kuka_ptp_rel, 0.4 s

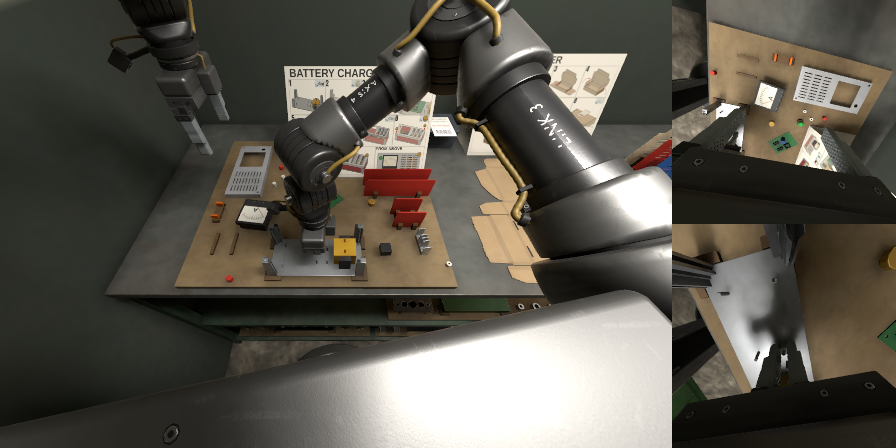R joints 108 -2 -118 114 -57 6 124, 407 -22 39, 0 1 -100, 98 -20 0, 11. L joints 129 8 -128 77 -68 45 54, 590 150 266, 0 0 -100, 98 -19 0, 110. Torso joints 719. Base. Head -11 55. Camera 121 -14 544, 56 -11 -82, -19 -98 0

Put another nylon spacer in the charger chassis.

R: PTP_REL {A1 0.30, A2 0.26, A3 0.19, A4 0.26, A5 -0.08, A6 0.25, A7 0.02}
R: GRIP(25.6)
L: PTP_REL {A1 -0.29, A2 -0.12, A3 0.07, A4 -0.08, A5 0.12, A6 -0.24, A7 0.16}
